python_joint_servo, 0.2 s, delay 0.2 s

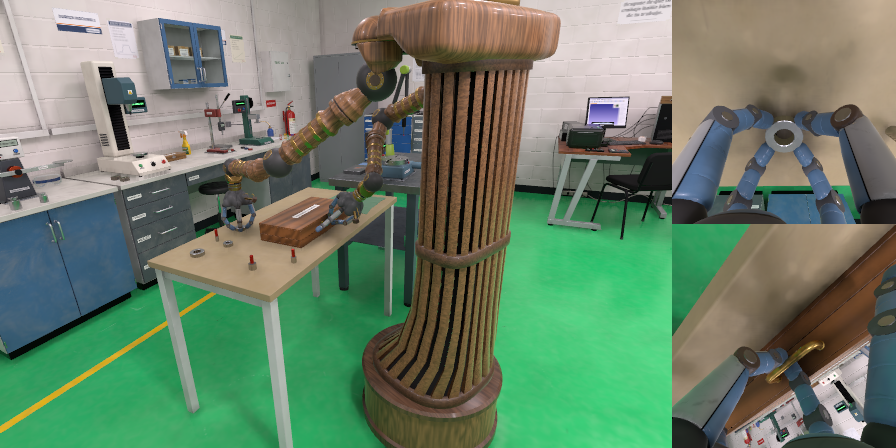R joints -1 71 -134 114 7 -85 124, 463 153 54, 66 27 -70, 64 27 72, 0, tips 0 -7 178, 140 0 163, 0 8 178, -143 0 160. L joints 41 51 -62 52 43 -84 -19, 788 460 19, 0 1 -100, -93 38 1, 45, tips 0 32 179, 32 0 178, 0 -32 179, -33 0 179. Torso joints 466. Base. Camera -815 1125 641, 74 -57 -35, -62 -78 -4
right.servo_j([-0.020, 1.234, -2.344, 1.993, 0.130, -1.479, 2.157])
right.gripper.move(0.000)
right.move_thumb(0.000, -0.007, 0.178)
right.move_index(0.140, 0.000, 0.163)
right.move_middle(0.000, 0.008, 0.178)
right.move_ring(-0.143, 0.000, 0.160)
left.servo_j([0.719, 0.893, -1.088, 0.906, 0.758, -1.468, -0.330])
left.gripper.move(0.045)
left.move_thumb(0.000, 0.032, 0.179)
left.move_index(0.032, 0.000, 0.178)
left.move_middle(0.000, -0.032, 0.179)
left.move_ring(-0.033, 0.000, 0.179)
torso.move(0.466)
base.move(0.000, 0.000, 0.000)

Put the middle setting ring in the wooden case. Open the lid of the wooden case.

right.servo_j([-0.020, 1.234, -2.344, 1.998, 0.129, -1.484, 2.158])
right.move_thumb(0.000, 0.002, 0.172)
right.move_index(0.131, 0.000, 0.170)
right.move_middle(0.000, -0.006, 0.169)
right.move_ring(-0.130, 0.000, 0.169)
left.servo_j([0.790, 0.877, -1.092, 1.050, 0.743, -1.557, -0.300])
left.gripper.move(0.029)
left.move_thumb(0.000, 0.022, 0.173)
left.move_index(0.016, 0.000, 0.171)
left.move_middle(0.000, -0.016, 0.171)
left.move_ring(-0.017, 0.000, 0.171)
